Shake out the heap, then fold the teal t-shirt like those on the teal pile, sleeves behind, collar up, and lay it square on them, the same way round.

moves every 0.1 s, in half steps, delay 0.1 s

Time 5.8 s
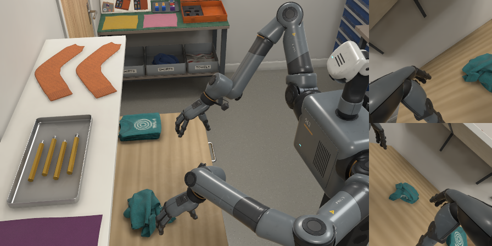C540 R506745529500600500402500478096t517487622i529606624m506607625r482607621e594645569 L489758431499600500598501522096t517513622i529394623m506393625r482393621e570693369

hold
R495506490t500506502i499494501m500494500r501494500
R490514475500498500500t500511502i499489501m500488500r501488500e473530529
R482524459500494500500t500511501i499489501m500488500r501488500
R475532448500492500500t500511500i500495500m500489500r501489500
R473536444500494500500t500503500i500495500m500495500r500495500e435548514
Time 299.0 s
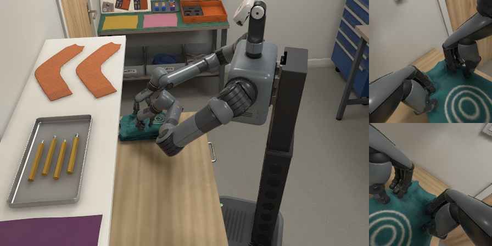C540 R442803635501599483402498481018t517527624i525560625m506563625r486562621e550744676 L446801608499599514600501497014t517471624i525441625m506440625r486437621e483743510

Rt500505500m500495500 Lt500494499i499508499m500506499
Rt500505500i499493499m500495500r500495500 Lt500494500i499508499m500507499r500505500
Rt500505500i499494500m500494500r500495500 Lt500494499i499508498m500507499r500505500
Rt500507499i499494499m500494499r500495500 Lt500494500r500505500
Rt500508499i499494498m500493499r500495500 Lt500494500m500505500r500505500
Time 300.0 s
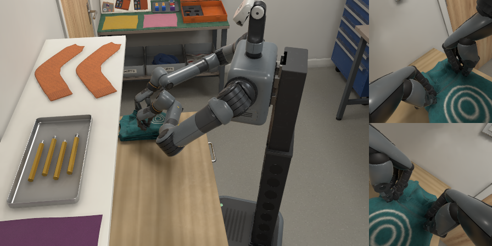C540 R442803634501599483402498481004t517530624i524550625m506552626r487548621e550744676 L446801608499599514600501497000t517463625i524451624m506449626r487451621e483743510

Rt506542480i498479489m500488493 Lt506459478i498521489m500515491
hold
R500504500t506541480i498479489m500488494
hold
hold
Rt506540480i498476488m500487493 L498502501
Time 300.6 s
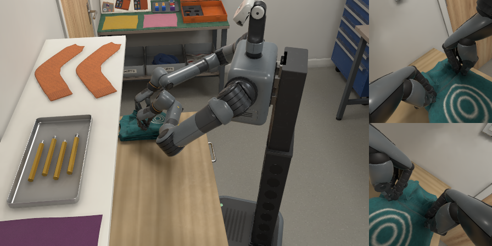C540 R442803634501599483402498481000t517535624i524550625m506551625r487548621e550744676 L446801608499599514600501497000t516460624i523453624m506448626r487453621e483743510

R498504501
hold
Rm500486493 L498502501
hold
hold
R498504501t506541479i498476487
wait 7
L498504499
hold
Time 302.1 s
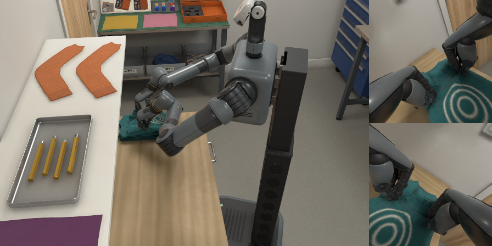C540 R442803634501599483402498481000t516535624i524550625m506551626r487548621e550744676 L446802608499599514600501497000t516460624i523453624m506448626r487453621e483743511

L498504501
hold
L498502501
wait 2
R498500499 L498500501
R496496499 L496496501
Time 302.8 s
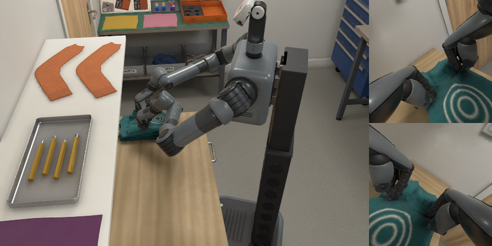C540 R442803634501599483402498481000t516535624i524551625m506551626r487548621e549744676 L446802608499599514600501497000t516460624i523453624m506449626r487453621e483743510

R496492499 L496490499
R496486499 L496486499
R496484499 L496484499
R496484499 L496484499
R496486501 L498488499
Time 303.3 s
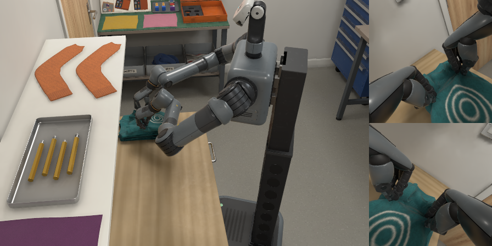C540 R441800634502599483402498481000t516536624i524551625m506551626r487548621e549743676 L445799607499599514600501497000t516460624i523453624m506449626r487453621e483742510

R496490501 L498492501
hold
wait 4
L502498499
hold
hold
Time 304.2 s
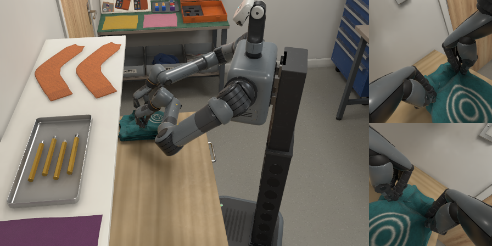C540 R440798634501599483402498481000t516536624i524551625m506551626r487548621e548742677 L445797607499599514600501497000t516460624i523453624m506448626r487453621e482742510

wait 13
R498494501499500502500 L498494499501500502500
R496488499 L495490497
R493484498499500504500 L493484498499500504500
R489482499500500506500 L489482497500500506500
R487484499500500506500 L487482498500500506500
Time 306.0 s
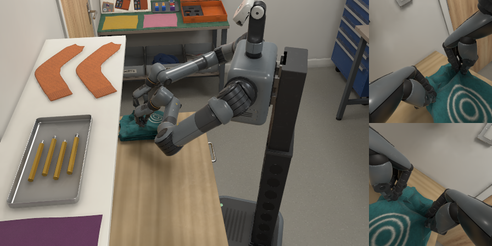C540 R439796634499598482402496481000t516536624i524551625m506551626r487548621e548742677 L444795607497599513600503497000t516460624i523453624m506449626r487453621e482741509

R485486498500500506500 L485486498500500506500
R484492496500500506500 L485492498500500506500e494490500
R484496496500500506500 L484498496500500506500
R482498497500500506500 L482500497500500506500
R479500498500500506500 L480500497500500506500
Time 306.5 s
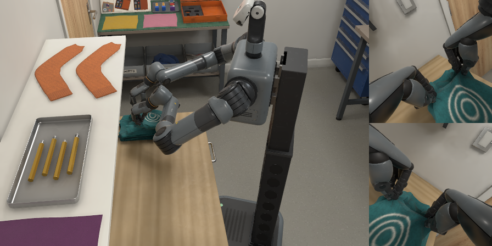C540 R435793634494598482402490481000t516536624i524551625m506551626r487548621e547742676 L439792606491599513600509497000t516460624i523453624m506449626r487453621e481739509

R479500498500500506500 L479500498500500506500
R480500497500500506500 L479502498499500504500
R480500497500500506500 L480500497499500504500
R481502499 L482500497500500506500
R483504499499500504500 L482504497
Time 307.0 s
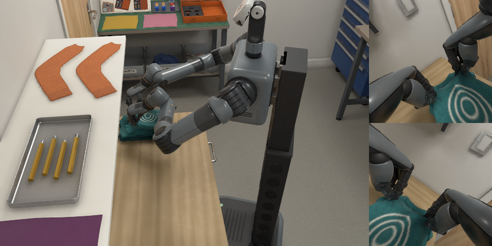C540 R429793633488598482403485481000t516536624i524551625m506551626r487548621e544743673 L434792606486598513599514497000t516460624i523453624m506449626r487453621e480739509

R483508499 L482510497501500502500
R485512498501500504500 L482512497501500504500
R485514498501500504500 L484514496
R489514499 L489512497499500502500
R492510500501500502500 L493510498
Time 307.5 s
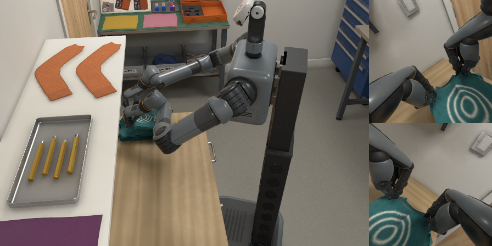C540 R424796632485597482404482481000t516536624i524551625m506551626r487548621e541745671 L429794605483598513598517497000t516460624i523453624m506448626r487453621e480739509

L496504501501500502500
hold
hold
hold
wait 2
R500506500 L500504500
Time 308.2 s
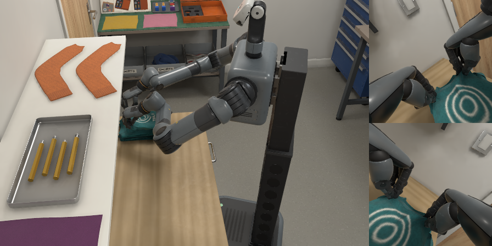C540 R423797632484597482404481481000t516536624i524551625m506551626r487548621e540745670 L428796605482598513598519497000t516460624i523453624m506448626r487453621e481739510

R502510499 L502510499e498498501
R502512499 L502512499
R500512500 L500510500
R500512500 L502510499
R502510499 L502510499
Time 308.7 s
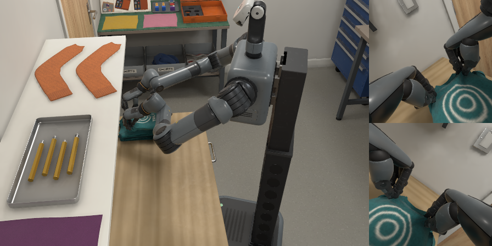C540 R423800632484597482404481481000t516536624i524551625m506551626r487548621e540746669 L428798605482598513598519497000t516460624i523453624m506448626r487453621e481739510

R502506499
hold
hold
R498500501t506539480i498475487 L496500499t506462479r500499500
R494500500t504527488i499485493m500494495r499506501 L494500500t504474487i499509495m500507495r499493501
R494500500499500498500t501503497i501507500m500510498r499513501 L494500500499500498500t502499497i501488502m500489500r499484501
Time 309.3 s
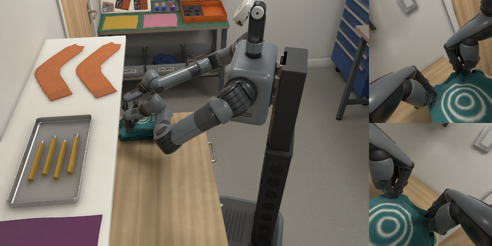C540 R423801632484597482404481481000t516536624i524551625m506551626r487548621e540746669 L428799604482598513598519497000t516460624i523453624m506448626r487453621e481740510

R494500500t500486500i502519500m500517500r498523500 L494500500t501518500i502476501m500484499r498477500
R494500500t500482500i502520500m500521500r498517500 Lt500524501i502477500m500481498
R493498498t500480501i502519499m500516500r499509499 L496500501501500498500t500521501
R495498497499500498500t500486500i501508499m500507499r499506499 L494498500t500509500r500495500
R496500499t500491499i500502499m500501499 L494498500i500498500m500498500r500498500
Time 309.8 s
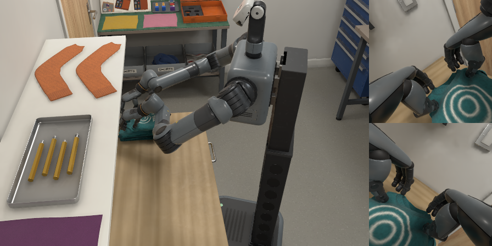C540 R422801632485597482404482481033t517522623i526571625m506572625r485569621e538746668 L426799605483598513598517497032t517478624i526429624m506429624r485429621e481740511

R496500499t500495500 L496500499
R494500500i500499500m500499500 L496500499499500498500
R494500500501500498500t501500500 L494500500
R496498499t501502500 L494500500
R496498499t500504500 L496500501
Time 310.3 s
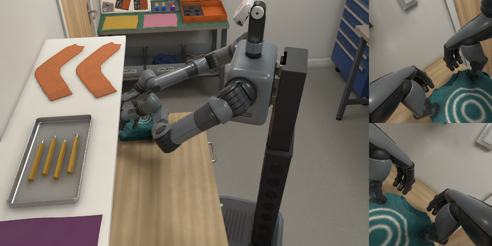C540 R420801632487597482403483481043t517514623i526573624m506573624r485573621e536745667 L424799604485598513599516497036t517480623i526427624m506427624r485427621e480739511

R496500499t500504500 L496498501499500498500
R494494500499500496500t500504500 L494492500501500496500
R492486500500500494500t500504500 L493486498500500494500
R489478499502498491500t500504501e476474505 L491478496502502491500
R490474501502498487500t499502500 L488474495501502487500
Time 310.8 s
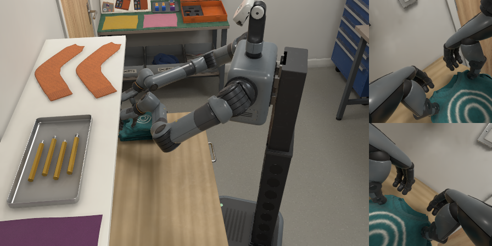C540 R419799632490598482403486481038t517519623i526573624m506573624r485573621e534743667 L423798604488598513599513497036t517480623i526427624m506427624r485427621e480738511

R488472503502498485500 L486474494500502485500
R490474503502498485500 L488476495499502484500
R490474503501498483500 L488476495501502483500
R493476504499498484500 L491478496502502485500e487476498
R494480502501498487500 L493482498501502487500
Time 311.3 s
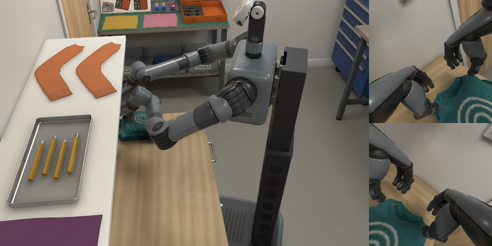C540 R416792632506598483402502478036t516521623i526573624m506573624r485573621e524734665 L420790603503599514600497495036t517480623i526427624m506427624r485427621e476732510

R496484501502500491500 L496488499499502490500
R500492500500500494500 L498494499
hold
R501500502
hold
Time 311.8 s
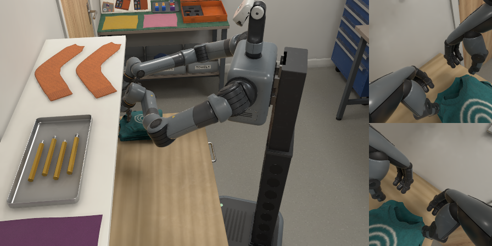C540 R416789632512598483403508477036t516521623i526573624m506573624r485573621e522732664 L419788603509599514599491494036t517480623i526427624m506427624r485427621e475730510

R500500500t500496500i500503500m500504500r500504500 L500500500502500499500t500503500i500497500m500497500r500496500
R497500497498502501500t500492500i501508500m500508500r499508500 L497500503504498499500t500508500i501492500m500492500r499491500
R494500493496504501500 L491500507505496496500
R491502492494506500500 L488502510509496493500
R489504491491508498500 L487504514510494493500
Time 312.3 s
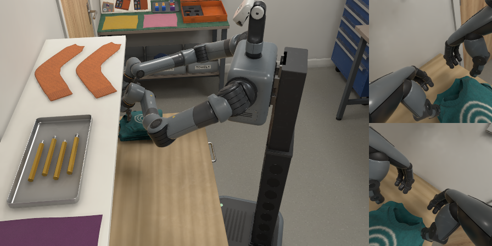C540 R415789632511598481402507479050t516514623i527580624m506580624r484580621e521733663 L418788604511598518599490495050t517486623i527420624m506420624r484419621e476731511

R488504489491508498500 L485508513512492492500
R491504490492508500500 L487508512513492494500
R493504490492508500500 L490508509513492494500
R493506491491506498500 L493510506510492493500
R493512491491506498500 L495514505510492493500
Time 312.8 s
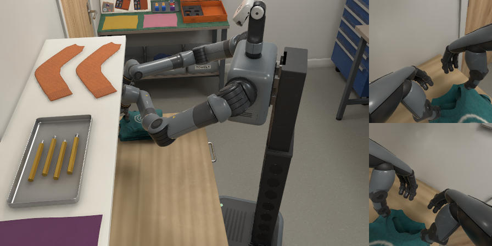C540 R413790629511596473401507485052t516513623i527581624m506581624r484581621e520734661 L415790607515595529599484500052t517488623i527419624m506419624r484419621e476733513

R495516489491506498500 L495516505509494493500
R495520491491506498500 L495520504507494494500
R496520495493506498500 L497522503507494496500
R499520496496504499500 L498522501507496496500
R499518498496502501500 L500520500503496497500
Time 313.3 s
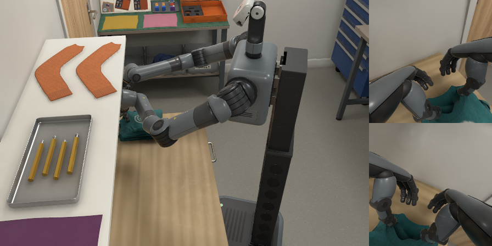C540 R411795626511593465401508490052t516513623i527581624m506581624r484581621e518735657 L414795609519591537597478505052t517488623i527419624m506419624r484419621e478735515

R499520498 L500518500
R499520498 L502520499
R500518500 L500520500
R500518500 L500520500
R500520500 L500520500
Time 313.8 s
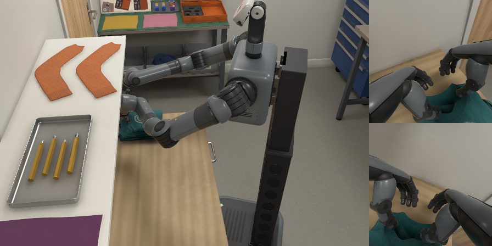C540 R411800626511592463401508491052t516513623i527581624m506581624r484581621e518737655 L414801609520590539597476506052t517488623i527419624m506419624r484419621e479738517

R500520500 L502520499
R500516500 L502516499
R500510500 L500512500
hold
hold
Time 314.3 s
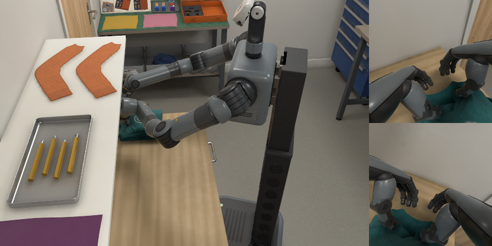C540 R411805626511592463401508491052t516513623i527581624m506581624r484581621e517738652 L414805609520590539597476506052t517488623i527419624m506419624r484419621e480739518

hold
R500502500 L500502500
R500506500 L500506500
R499506498 L500508500
R498506501 L500508500
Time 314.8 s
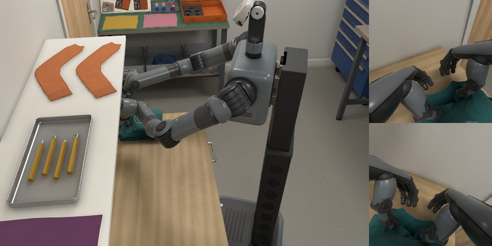C540 R411806626511592463401508491052t516513623i527581624m506581624r484581621e517738652 L414806609520590539597476506052t517488623i527419624m506419624r484419621e480740518

R498504501 L498506499t500499501
R498504501 L496504499501500502500t499499501
R496504501t500500501 L496504499
R494502502501500502500 L493504498t499498500
R494502502 L490504494t499497500e496494499
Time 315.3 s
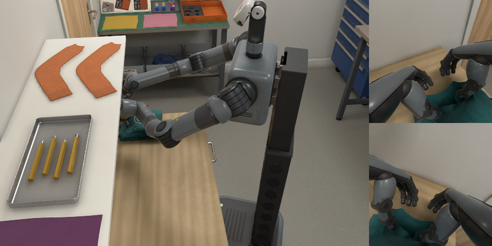C540 R410806626511592463401508491053t517512624i527581624m506581624r484581621e516737650 L413806608519590539597477506054t517490624i527419624m506419624r484419621e481740519

R494502502 L490504494499500502500e496494499
R494502502 L490504494t499496499
R494502502501500502500t499502500 L493504496501500502500t499495499
L495504497
Rt499503499 Lt499496500
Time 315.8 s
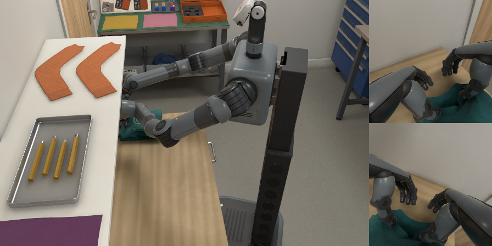C540 R409806626510593464401507491054t518511624i527581624m506581624r484581621e515737649 L411807608518590539597478506052t517488623i527419624m506419624r484419621e480739519

L498502499
Rt499504499 Lt499497500
hold
Rt499502500
hold
R499498498t499502500 L498500501
R500492500 L498496501498500499500
R498482501499500502500t499501500 L498490501t499498500
R499474502t500499500 L499484502499502496500t499499500
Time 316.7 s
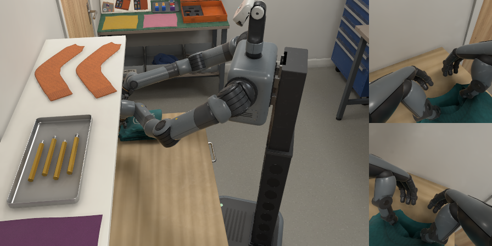C540 R409805626509593464401506491050t516514623i527581624m506581624r484581621e515737650 L411806607519590538597477506051t517486624i527419624m506419624r484419621e480738519

R501470504501500504500t501498500 L499482502498502494500
R504472507503498503500 L499486504498502494500t500502500
R505474511505496503500 L500492506498500494500t501502500
R505476517505496503500 L498494509496500495500t501502500
R506476521505496503500e510488526 L499494513496502495500
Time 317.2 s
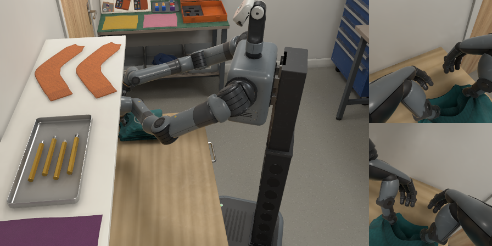C540 R409798628507594466401504490052t517513623i527581624m506581624r484581621e518737655 L410803608524590537596473505050t516486624i527419624m506419624r484419621e478736520

R508478523505494503500 L499496513498502494500
R511478524505494503500 L499500511498500494500
R513480523505496503500 L499500513496500495500
R513482523505496503500 L501506512495502495500
R513484523506496500500 L501512512495502495500
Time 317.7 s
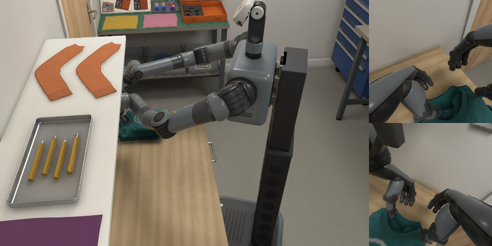C540 R412792634505595471401501485052t517513623i527581624m506581624r484581621e522735662 L410802611529589534594467505051t517487624i527419624m506419624r484419621e478734527

R510486522506496500500 L503516510496500495500
R508490514 L505520505497502497500
R505496509 L507522502497502497500
R503498503 L506520500
R501498502 L504512501
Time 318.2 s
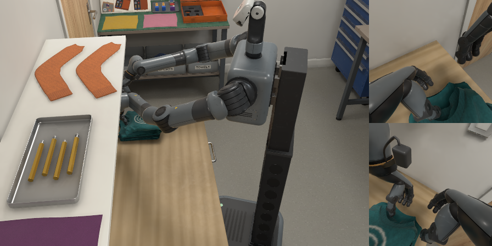C540 R414789639505597474401501483052t517513623i527581624m506581624r484581621e524733666 L412807613533589530593463505051t517487624i527419624m506419624r484419621e479734534

L502506499
hold
R500500500
hold
L500502500
L498502501
L496502501499500502500t499500500
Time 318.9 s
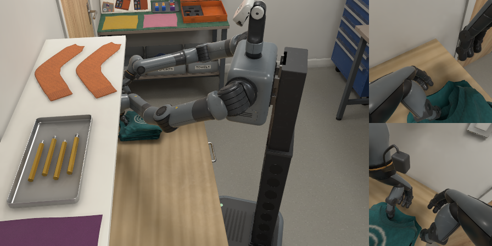C540 R414789640505597474401501483052t517513623i527581624m506581624r484581621e524733666 L412809613534589530593463505052t517488624i527419624m506419624r484419621e480734535

L494502500
L494500500499500504500
L492500500
L489502499499500504500t500498500
L490500501500500506500t500497500
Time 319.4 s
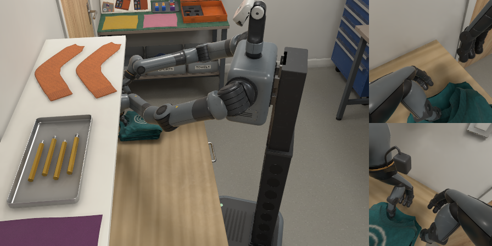C540 R414789640505597474401501483052t517513623i527581624m506581624r484581621e524733666 L410809613532590530594465505054t516489624i527419624m506419624r484419621e480734537

L492500500
L494500500499500504500
L494500500500500506500
L492500500500500506500t500498500
L492500500500500506500
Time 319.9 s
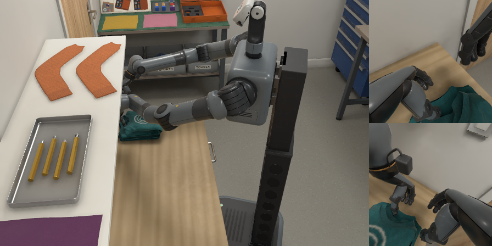C540 R414789640505597474401501483052t517513623i527581624m506581624r484581621e524733666 L408809613528592529595470505052t517488624i527419624m506419624r484419621e480734537

L492500500500500506500
L494500500t500498500
L494500500501500504500
L496500501501500504500
hold
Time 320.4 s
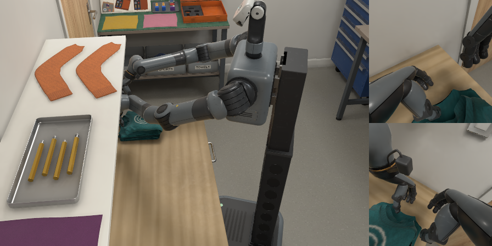C540 R414789640505597474401501483052t517513623i527581624m506581624r484581621e524733666 L406808613524593529596474505052t517487624i527419624m506419624r484419621e480734537

hold
hold
L500496500t501500500i500498500m500498500r500499500
L500490500499500498500t500505500i501494500m500494500r499494500
L498486501499500496500t500507500m500494500
L501484502497500497500
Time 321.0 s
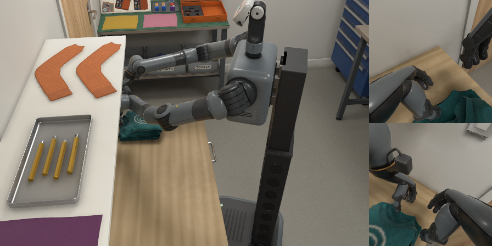C540 R414789640505597474401501483052t517513623i527581624m506581624r484581621e524733666 L406808613524593529596474505054t517488624i527417624m506417624r484417621e480734537

L502488501497502497500
L502492501499502496500
L504496501499500496500
L509500502499500496500
L515500502
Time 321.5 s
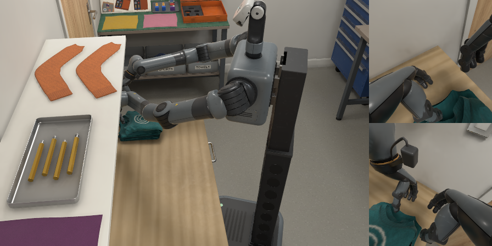C540 R414789640505597474401501483052t517513623i527581624m506581624r484581621e524733666 L406805614527592528595470505064t517494624i527413624m506413624r484413621e480732538

L519502501499500498500
L517502501499500496500
L518502503e496498495
L518502503497502497500
L517502501
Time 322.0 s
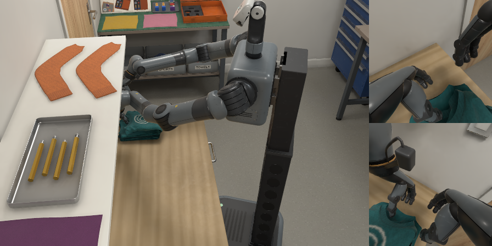C540 R414789640505597474401501483052t517513623i527581624m506581624r484581621e524733666 L411805614529592527595468505064t517494624i527413624m506413624r484413621e479733536

L515502502
L511506501499500498500
L506508500
L504510501499500498500
L502512499
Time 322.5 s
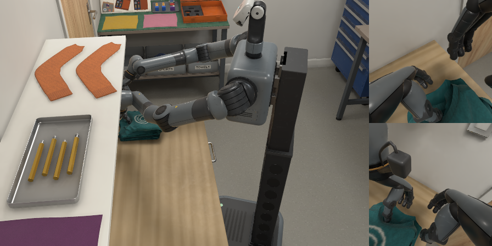C540 R414789640505597474401501483052t517513623i527581624m506581624r484581621e524733666 L414807615531592525594466505064t517494624i527413624m506413624r484413621e479733535

L502510499
L502506501
hold
hold
L500504500
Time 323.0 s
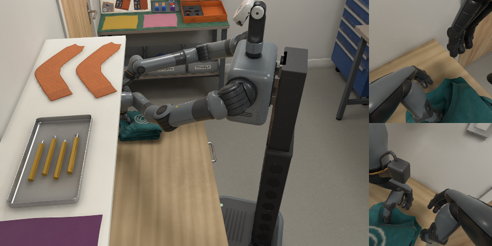C540 R414789640505597474401501483052t517513623i527581624m506581624r484581621e524733666 L414809615532592525594466505064t517494624i527413624m506413624r484413621e480734536

L498504501
L496504501
L496504499
L494504500499500502500
L491502498t500498500
